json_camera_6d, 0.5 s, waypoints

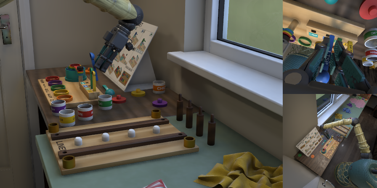R -159 -112 1571, -54 84 5, 36 28 -89, 12. Base. Camera 497, 0 -95 -30
{"arm": {"position": [-0.159, -0.112, 1.571], "rotation": [0.762, 0.464, 0.452, 0.358, 0.280, -0.891], "gripper": 0.012}, "base": [0.000, 0.000, 0.000]}

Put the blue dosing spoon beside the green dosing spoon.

{"arm": {"position": [-0.179, -0.100, 1.575], "rotation": [0.663, 0.597, 0.452, 0.354, 0.282, -0.892], "gripper": 0.007}, "base": [0.000, 0.000, 0.001]}
